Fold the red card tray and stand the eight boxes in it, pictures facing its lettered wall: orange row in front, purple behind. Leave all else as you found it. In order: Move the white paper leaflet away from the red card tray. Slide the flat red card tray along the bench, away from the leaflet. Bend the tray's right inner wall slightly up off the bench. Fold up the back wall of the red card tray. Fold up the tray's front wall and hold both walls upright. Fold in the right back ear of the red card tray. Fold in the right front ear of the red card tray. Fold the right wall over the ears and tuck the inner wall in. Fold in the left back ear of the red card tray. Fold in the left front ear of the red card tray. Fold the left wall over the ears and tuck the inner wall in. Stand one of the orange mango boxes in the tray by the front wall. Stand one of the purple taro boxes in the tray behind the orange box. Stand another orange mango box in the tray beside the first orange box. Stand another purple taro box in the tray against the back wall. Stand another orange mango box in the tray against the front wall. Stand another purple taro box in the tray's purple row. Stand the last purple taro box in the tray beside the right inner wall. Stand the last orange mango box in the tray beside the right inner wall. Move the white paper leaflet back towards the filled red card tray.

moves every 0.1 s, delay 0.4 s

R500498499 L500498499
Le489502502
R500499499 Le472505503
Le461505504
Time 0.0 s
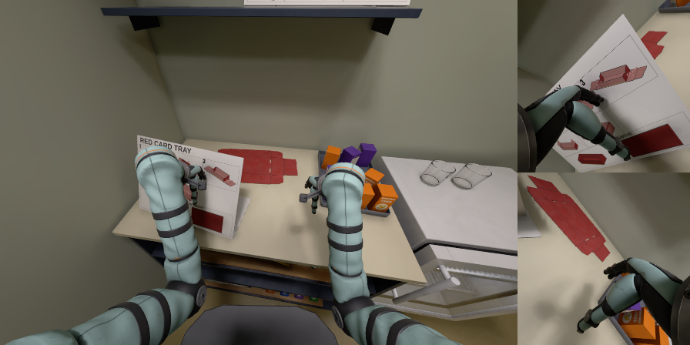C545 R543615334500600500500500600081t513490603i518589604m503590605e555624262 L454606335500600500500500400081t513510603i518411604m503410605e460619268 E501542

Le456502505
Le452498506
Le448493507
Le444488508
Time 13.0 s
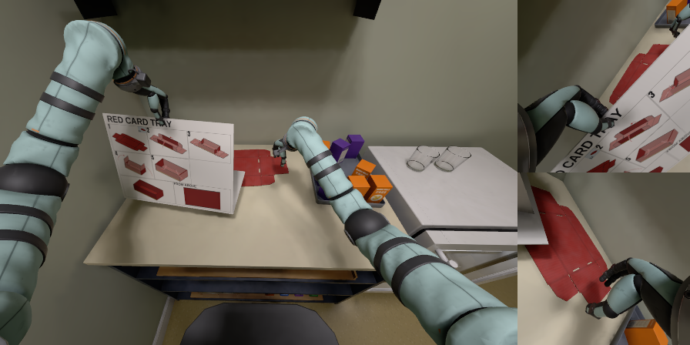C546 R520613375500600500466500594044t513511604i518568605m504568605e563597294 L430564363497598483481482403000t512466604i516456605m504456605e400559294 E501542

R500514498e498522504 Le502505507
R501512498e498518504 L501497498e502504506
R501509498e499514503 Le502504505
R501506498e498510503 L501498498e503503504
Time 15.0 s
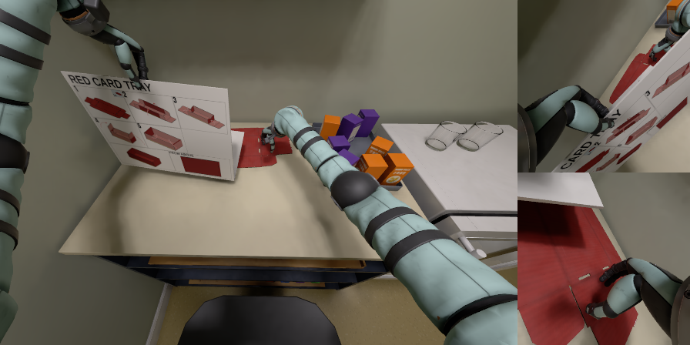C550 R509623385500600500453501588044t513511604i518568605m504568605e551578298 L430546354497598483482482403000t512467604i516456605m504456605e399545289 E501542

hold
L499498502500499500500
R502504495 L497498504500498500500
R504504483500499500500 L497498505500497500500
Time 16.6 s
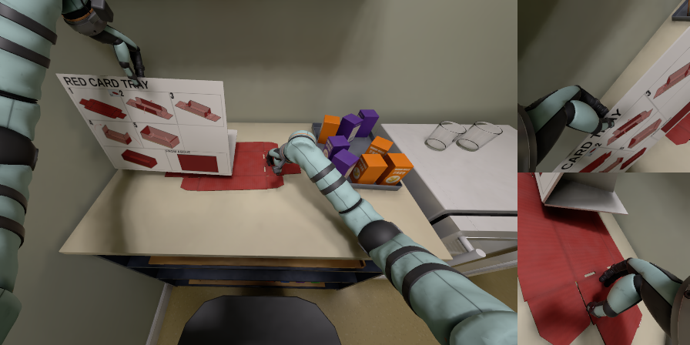C550 R515624355500600501452499587041t513513604i518567605m503567605e573604282 L425547360499598482491482402000t512466604i516456605m504456605e402545292 E501542

R507504462499498499500t501492501 L497499504501497500500
R508504462t501491501 L497499504500497500500
R508504462499499500500i500502500 L497498504500497500500
R508504462499499500500t501491500 L497498504501497501500
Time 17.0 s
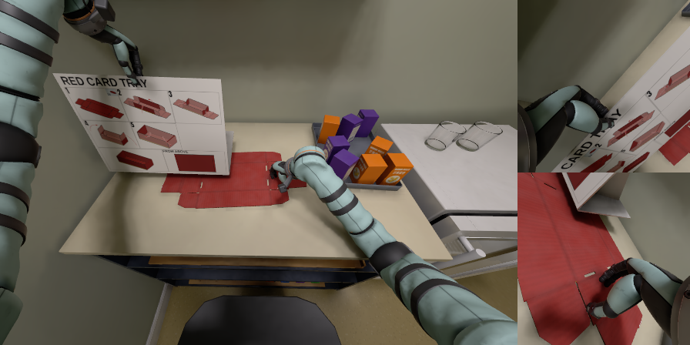C550 R518624340499600501450499587041t513513604i518566605m503567605e579611272 L422547363499598482496482402000t512466604i516456605m504456605e403544292 E501542

R509504462 L497498504500497501500
R509504461499499500500m500499500 L497498504500497500500
R508504464 L497498503
R505504477500499500500 L499498501
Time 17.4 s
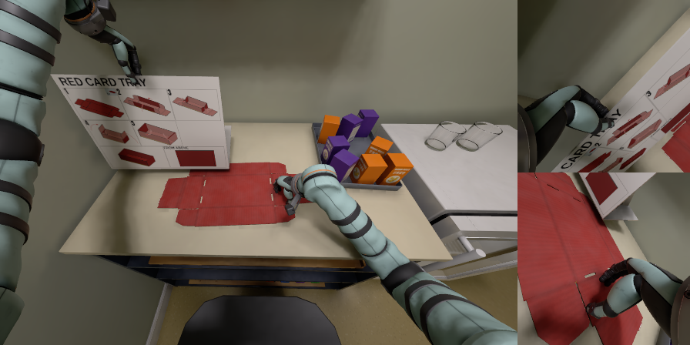C550 R521624322500600501449499586044t512511605i518567605m503568605e585616261 L420548366501598482501482402000t512466604i516456605m504456605e404544293 E501542

R503504490
L501498499500499501500
hold
hold
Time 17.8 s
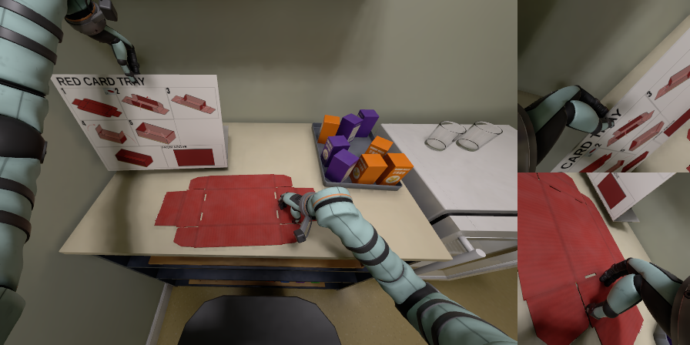C550 R524624308500600501448499585044t512511605i518567605m503568605e589619252 L418548368501598482504482402000t512466604i516456605m504456605e406543294 E501542

hold
Rm500500501
Rt502492500
L502496498
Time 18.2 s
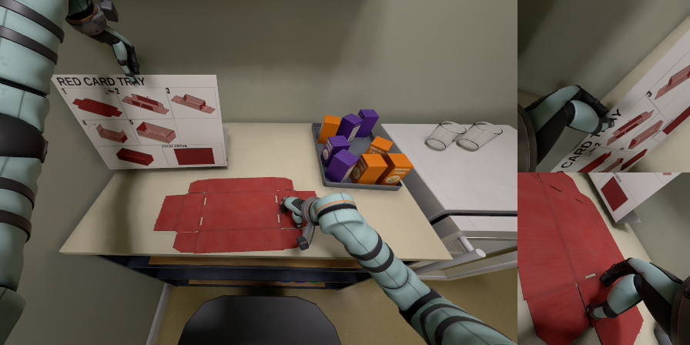C550 R525624307500600501447499585044t512511604i518568605m503568605e590619252 L418548368501598482505482402000t512466604i516456605m504456605e406543294 E501542

Ri500501501
hold
hold
R510504487499498500500 L502503483500499499500
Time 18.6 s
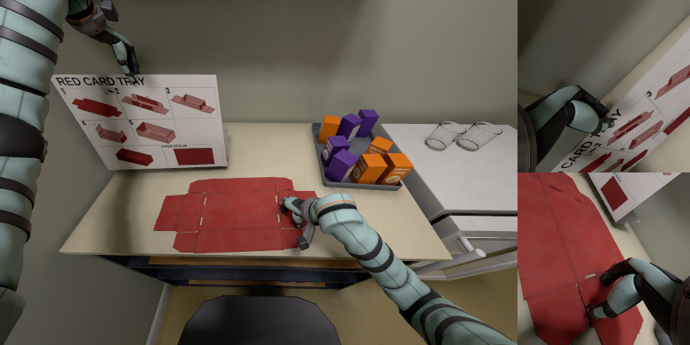C550 R525624307500600501447499585044t512511604i518568605m503568605e590619252 L418548368501598482505482402000t512466604i516456605m504456605e406543294 E501542

R518504478499497500500e516501477 L503510468500498499500
R514504482499498499500 L503513473
R506504492499499499500 L502513488
Rt499492500i500501499 L502509498
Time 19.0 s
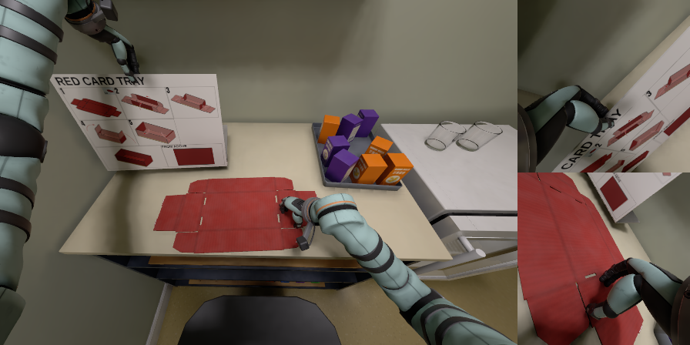C550 R524624307500600501447499585044t512511604i518567606m503568605e590619252 L418548368500598482505482402000t512466604i516456605m504456605e406543294 E501542

hold
Rt498493500
Rm500502500
Rt497494500i500499500 L502498498t500488495i500508496m500504498
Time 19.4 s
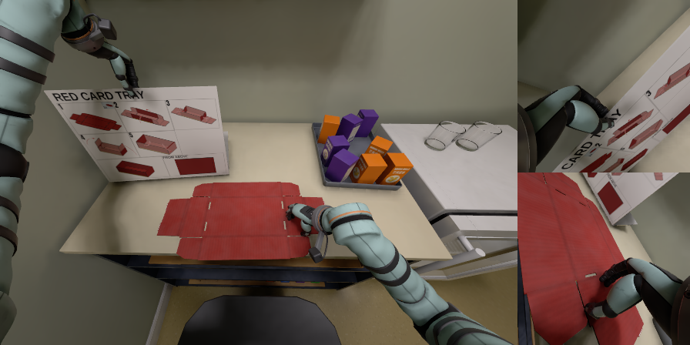C550 R529624302499600501445499583044t515511604i517568606m503567606e595619246 L419554359501599483507483402000t512466604i516456605m504456605e397550289 E501542

Rt497495500 L502498498t500496499i500503499m500501499
Rt496495500m500503501 Lt500501500i500499500m500499500
Lt500501500i500498500m500499500
Lt500502500i500498500m500498500
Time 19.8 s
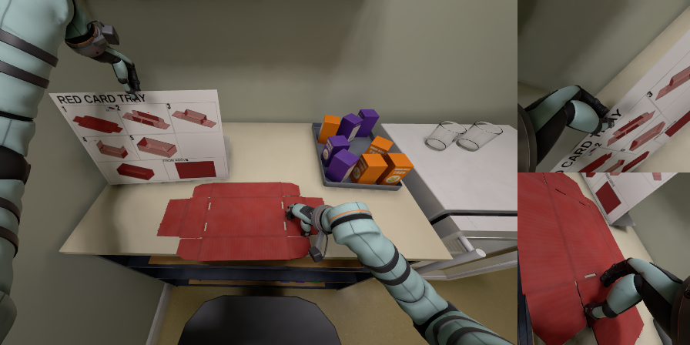C550 R529624301500600500444500583045t515510604i518568605m504566605e595619246 L419555359502598482507482402000t512466604i516456605m504456605e397550288 E501542

Rt495495500i500498501 Lt500502500i500498500m500498500
Rm500503501 Lt500505500i500494500m500494500
Rt495496500 Lt501506500i500493500m500493500
Rt500503500i500497500m500500501 Li501495500
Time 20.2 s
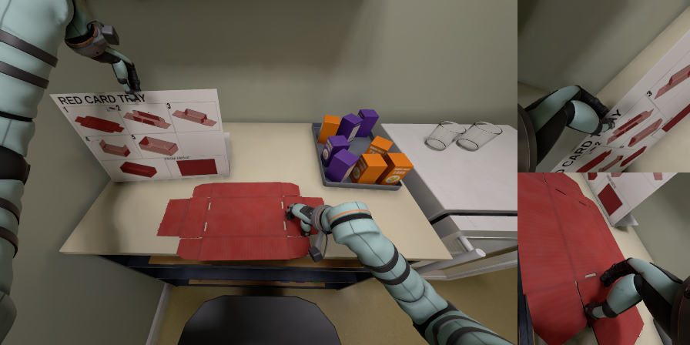C550 R529624301500600500445500583045t515510605i518569605m504567605e595619247 L419555359502598482507482402002t512469605i517454605m503454605e396550288 E501542

Rt502510499i500494499m500497499
Rt503518498i500489499m500495499
Rt503520497i500488498m500494499
Rt502515498i500492499m500498500 L501499501
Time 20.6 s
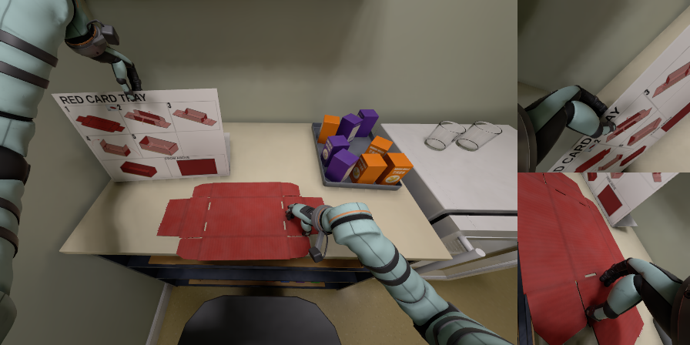C550 R529624301499600501444499583047t511508605i518569606m504567605e595619246 L419555359502598482507482402015t512474605i517447606m503447606e396550288 E501542

Rt501505499i500498499m500501500 L500502508500499501500
Rt500495501i500501500m500503500 L499504515
Rt499486502i500507501m500506501 L500505518500499500500
Rt499483502i500509502m500507502 L500505518501498500500e517504511
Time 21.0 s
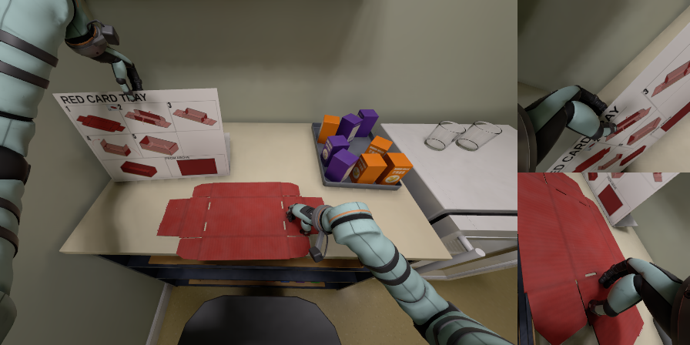C550 R529624302500600500444499583025t513524603i518561604m504562604e594619246 L419555359502598482507482402017t512475605i517446606m503446606e396550288 E501542

Rt499482502i500510502m500506502 L499506518i501500499
Rt499484501i500509501m500505501 L499507518501499501500
Rt499487500i500508500 L499507518501498500500
Ri500508500m499504501 L499508519
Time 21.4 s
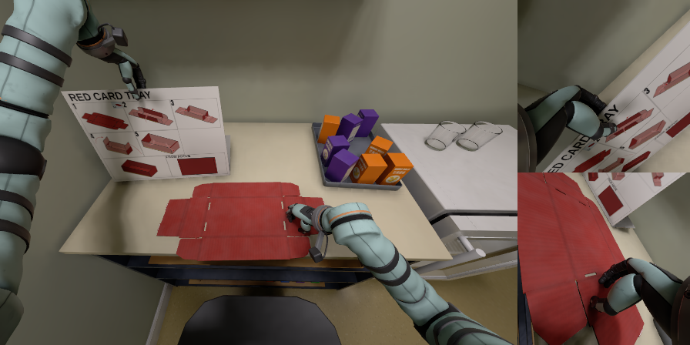C550 R529624301500600501444499583032t513520603i518563605m504566605e595619246 L418558367502598482509482402017t512475605i518446606m503446606e402551293 E501542

L498508519500499501500
R501504499 L499507516i499500500
L500503509
Rt500494500
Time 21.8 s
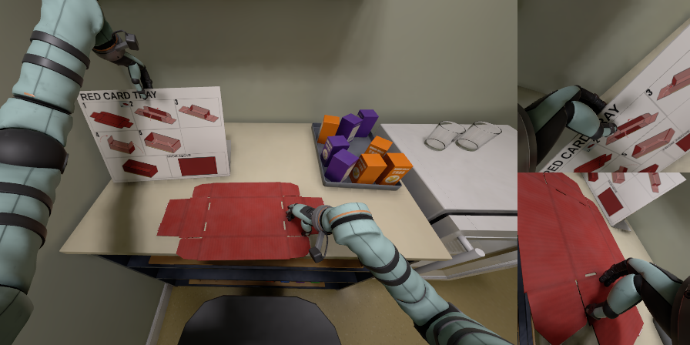C550 R529624301500600501444499583045t513510604i518567605m504568605e594619246 L417561374503598482511482402017t512475605i518446605m503446606e407550296 E501542

Rm500504501 Li500500501
Rt500495500i500503500 L501499499
Ri500502500
hold
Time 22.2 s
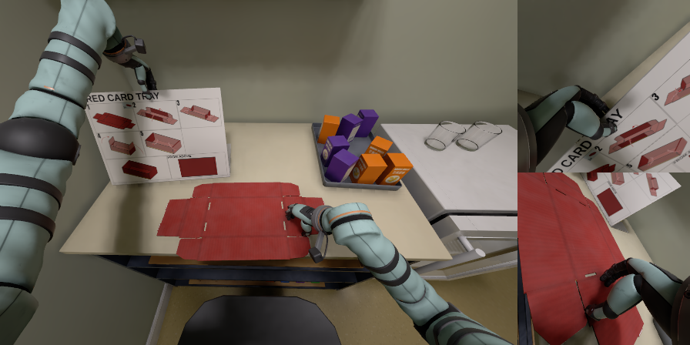C550 R529624301500600501444499583047t512509604i518570605m503568605e594619246 L416564380502598482511482402017t512475605i518445605m503446606e413548298 E501542

Rt500496500i500501500 L501499500
L501499501
Ri501500500
Rt500497500i500499500
hold
Ri500498500
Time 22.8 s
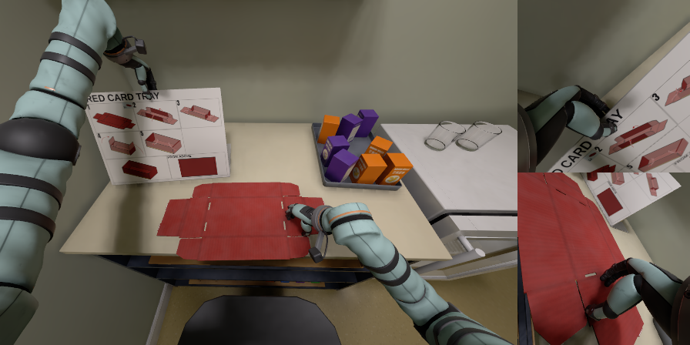C550 R529624301500600501444499583047t512509604i518570605m503568605e594619246 L416565380502598482512482402017t512475605i518445606m503446606e413548299 E501542

Rt500498500 Lt500505500i500496500m500495500
Ri500497500 Lt501512500i500490500m500490500
Lt500514500i500488500m500488500
Rt501499501 Lt500509500
Ri500496500
Rt501500501
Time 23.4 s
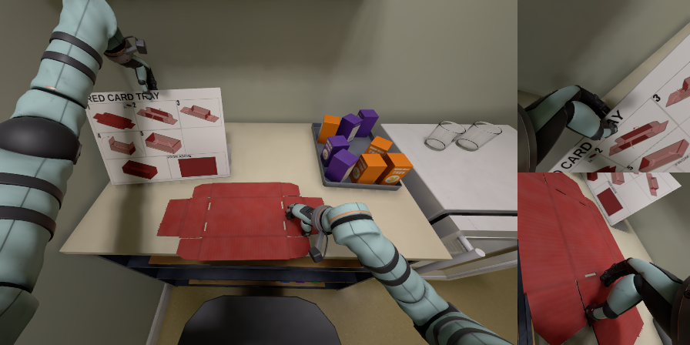C550 R529624301500600501444499583047t512509604i518570605m503568605e594619246 L416565380502598482512482402026t513480605i518441606m503441606e413547299 E501542

Ri500496500
Rt501500500
L501494499
Rt501501500 L501486501
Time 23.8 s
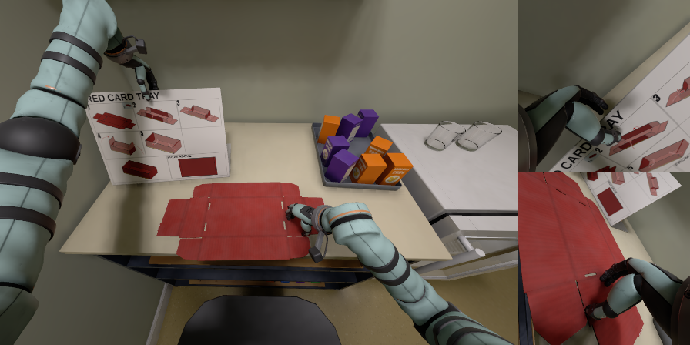C550 R529624301500600500444500583046t512510605i518568605m503568605e594619247 L416565380502598482512482402043t512489605i518433606m503433606e413547299 E501542

L501481502
L501479502
L501479501
Rt501502500m500504502 L501479502
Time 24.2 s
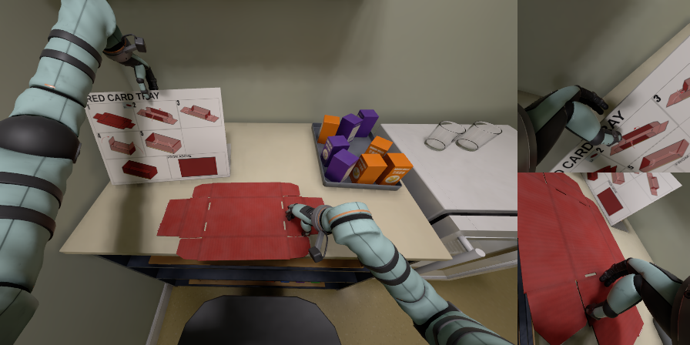C550 R529624301500600500444500583046t512509605i518568605m503568605e595619247 L416562381502598482511482402044t512489605i518433606m503433606e415545299 E501542

L501483501
L501491500
Ri500498500
Rt501502499i500501500
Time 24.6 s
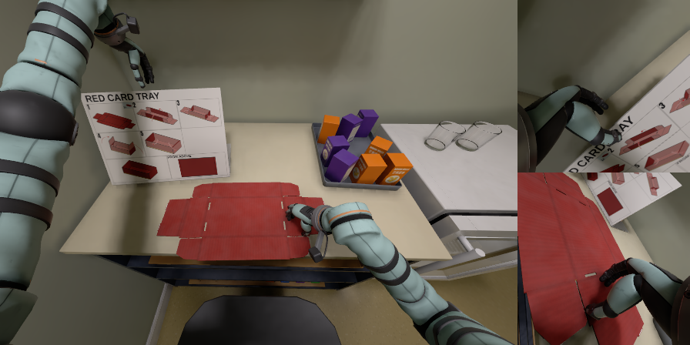C550 R529624301500600500444500583046t512510605i518568605m503568605e594619247 L416553382502598482511482402044t512489605i518433606m503433606e421535300 E501542

Ri500502500m500503501
Rt501503500
Ri500503500
L500499498
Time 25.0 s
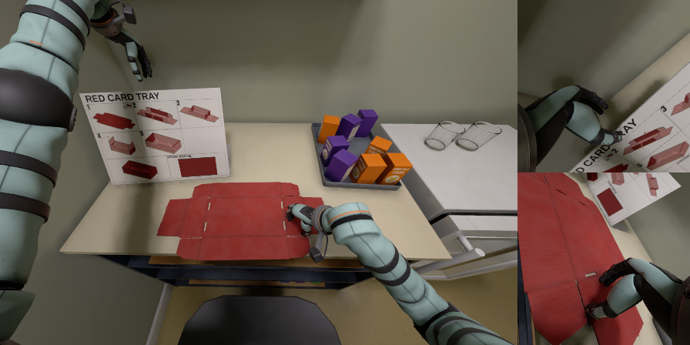C550 R529624301500600501444499583044t513510604i518565605m504568605e594619246 L416551383502598482511482402044t512489605i518433606m503433606e423531300 E501542

hold
Rt500501500 L500500498
hold
Ri500501500m499502501
hold
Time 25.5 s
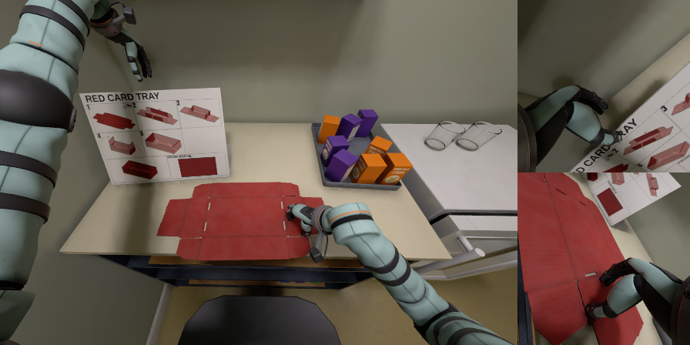C550 R529624301500600501444499583044t513511604i518568605m504568605e594619246 L416551382502598482512482402044t512489605i518433606m503433606e423532300 E501542

R501504501 B499500500
R500504504t500501500 B497500500
R500504506 B495499500
R500504507 B492498500
R500504510t500503500 B490498500
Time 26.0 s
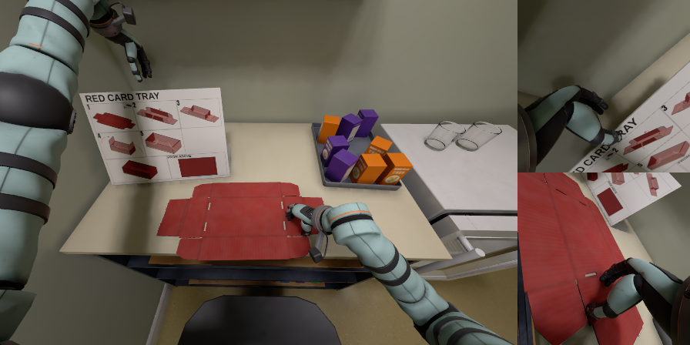C550 R529624301500600501444499583044t513511604i518568605m503568605e594619246 L416552382502598482512482402044t512489605i518433606m503433606e422532300 E501542

R500504511 B489498501
R499504513 B488497501
R498504514m500503502 B486497500
R499504515i500502501m500504502 B485497500
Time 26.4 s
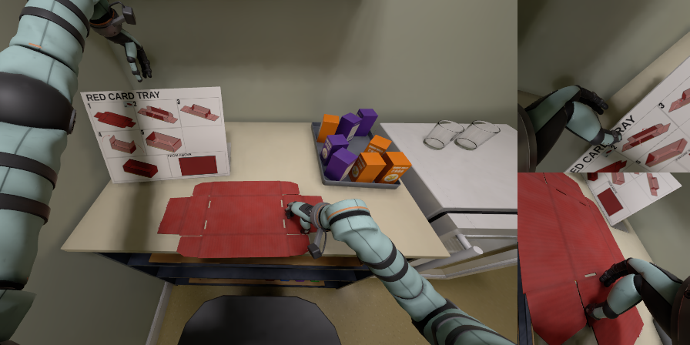C550 R529624304500600501444499583044t513510604i518567605m503567605e594618248 L416552382502598482512482402044t512489605i518433606m503433606e422532300 E501542

R499504516 B485497500
R499504515 B485497500
R499505515t499503500 B485497500
R499505515 B486497501
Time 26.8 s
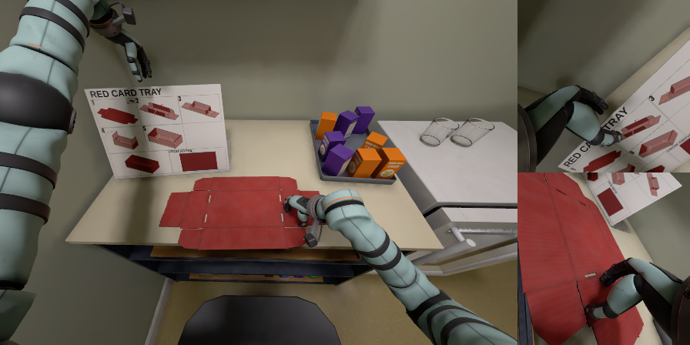C550 R528624309500600500444499583044t513510604i518567605m503567605e592617252 L416552382502598482512482402044t512489605i518433606m503433606e422532300 E501542

R499505514 B487497501
R499505513 B488498500
R500505511t499502500i500501499 B490498500
R500505509499501499500 B492498500
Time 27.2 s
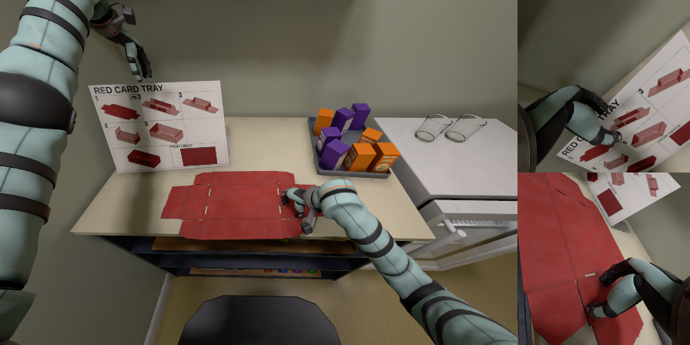C550 R526624317499600501444499583044t513512604i518568606m504568606e591616258 L416552382502598482512482402044t512489605i518433606m503433606e422532300 E501542

R500505507m499504501 B494499500
R501505504t499501500i500499500 B496499500
R501505502
hold
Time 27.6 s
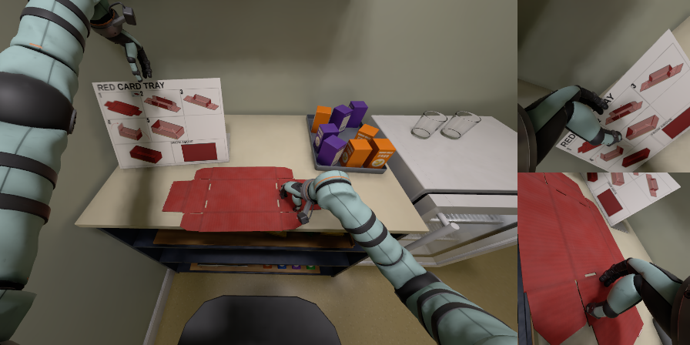C550 R526624322499600501444499583044t513512604i518568605m504568606e589615261 L416552382502598482512482402044t512489605i518433606m503433606e423532300 E501542

hold
Rm499504501
hold
hold
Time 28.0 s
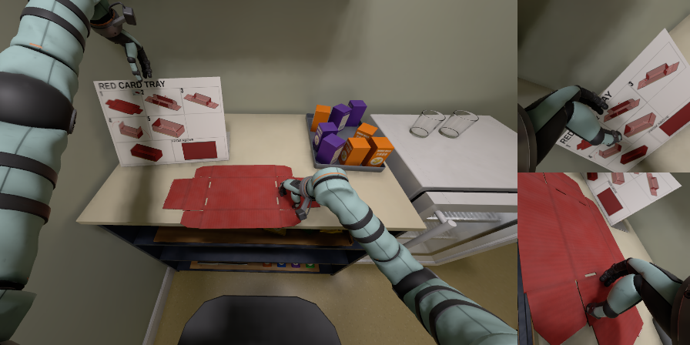C550 R525624323500600501445499583043t513512604i518568605m504568605e588615262 L416552382502598482512482402044t512489605i518433606m503433606e422532301 E501542

R501499500500500500500 L506503489502503500500
L510508478503506500500
Rt499500500 L509510472504506500500
Rt500499500 L511510467505508499500
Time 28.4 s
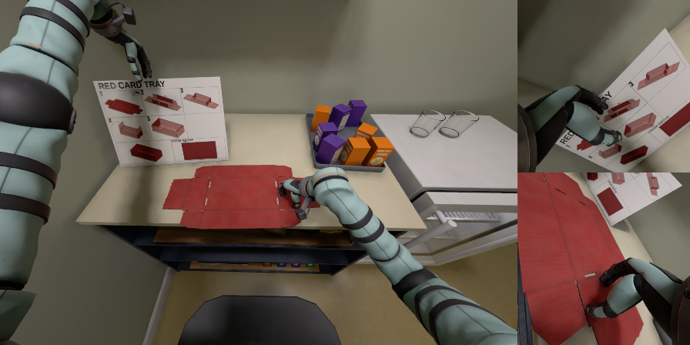C550 R525624323500600500445500583043t513511604i518567605m504567605e589615262 L416552382502598482512482402044t512489605i518433606m503433606e422532300 E501542

L515513459506510499500
Rt501499500 L519518454505512499500
Rm501501500 L520522454504513499500
L519525457504512498500
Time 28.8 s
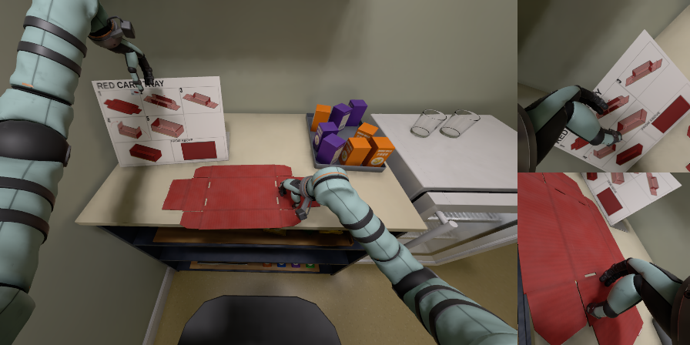C550 R525624323500600501445499583043t512512604i518567605m503569605e589614261 L420555373500599488504488401044t512489605i518433606m503433606e410548296 E501542

Rm501500500 L520529460503512498500e484533476
Rm501499500 L520532464501513499500e492534479
L520535467500513499500e496533480
L520537469499512499500e499533481
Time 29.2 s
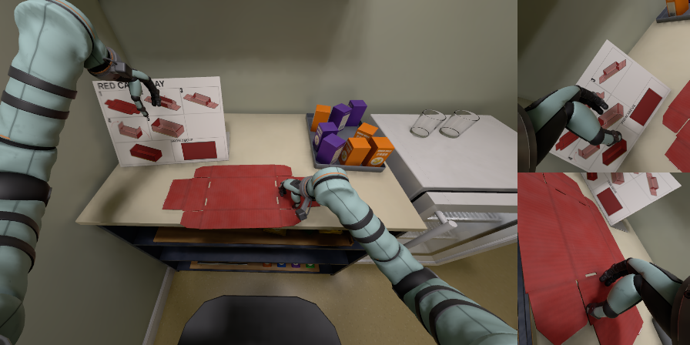C550 R525624323500600501445499583045t513511604i518567605m503570606e588614262 L427564355499600498486498401044t512489605i518433606m503433606e395563286 E501542

Rm500498500 L520539470499512500500e501534480
L520538471499512500500e504533479
L520538470499511500500e506533478
Rm500498500 L518538473499510500500e508533477
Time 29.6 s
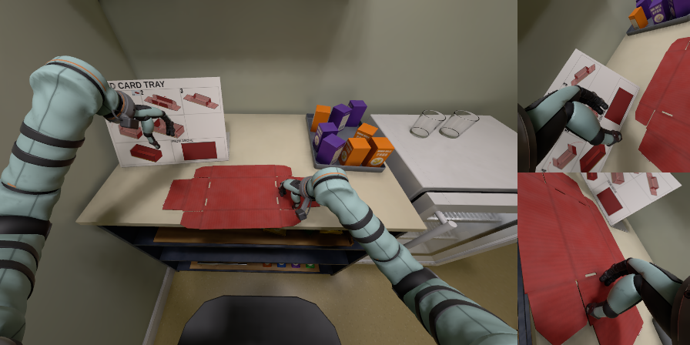C550 R525624323500600501445499583045t513511604i518567605m504570605e588614262 L437582339500600501466501406044t512489605i518433606m503433606e390582273 E501542

L515538478499509500500e511533476
Rm500498500 L510537485500506500500
L506537492500503500500
L503536496
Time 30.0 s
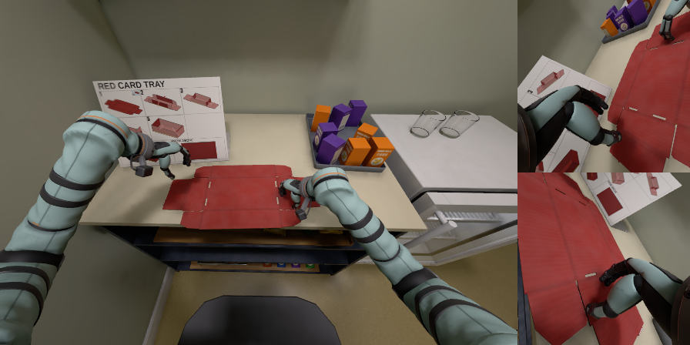C550 R525624323500600501445499583044t513511604i518567605m504569605e588614262 L445599327500600500451500413044t512489605i518433606m503433606e392596263 E501542

L501534498e514521481
L500528499e513517485
L500517499
L501508499
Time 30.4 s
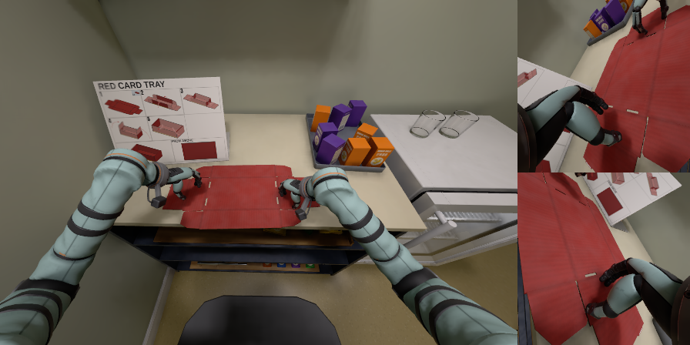C550 R525624323500600501445499583044t513511604i518567605m504568605e588615262 L448614323500600500445500416044t512489605i518433606m503433606e396606255 E501542

L501503499m500499500
hold
Li500499500
hold
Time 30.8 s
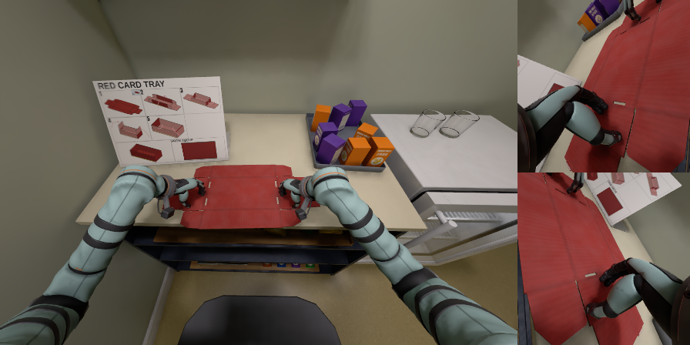C550 R525624323500600501445499583043t513511604i518567605m504567605e588615262 L448624323500600500446500416044t512489605i518433606m503433605e401613248 E501542

R500500500 L505503498499501500500t501500500
R500503499 L515503495i501499500
R505504497 L524503492500502500500m500498500
R515504492500501500500m500501500 L528503490t503498500i502497500
R523504488i501502500m500502500 L530503491500502500500t504497500i502496500e515508504
